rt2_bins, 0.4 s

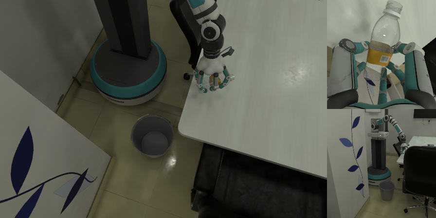R 392 632 832, 29 21 -94, 96 -7 28, 51, tips 0 -53 146, 41 -11 145, 10 13 142, -13 28 145, -46 -19 147. Camera 860 592 1600, -37 -13 -92, -31 95 -1

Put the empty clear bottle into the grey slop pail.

0 159 62 142 136 150 134 198 128 128 128 128 126 129 128 128 128 127 128 128 128 129 128
